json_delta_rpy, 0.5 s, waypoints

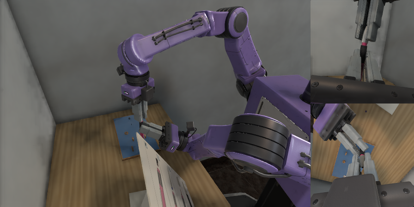R 535 -98 220, -1 1 -100, 71 71 0, 12. L 526 -96 171, 90 -14 42, -15 -99 0, 12. Base. Camera 536 384 585, -9 -83 -55, -99 11 -1

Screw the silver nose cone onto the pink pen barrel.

{"right": {"position": {"x": -0.9, "y": 0.4, "z": -0.7}, "rotation": {"roll": -0.7, "pitch": -0.3, "yaw": -69.5}, "grip": 0.00}, "left": {"position": {"x": 0.1, "y": 0.5, "z": 0.5}, "rotation": {"roll": -0.1, "pitch": -0.1, "yaw": 0.1}, "grip": 0.00}, "base": {"forward": 0.2, "left": 0.0, "turn_left": 0.0}}
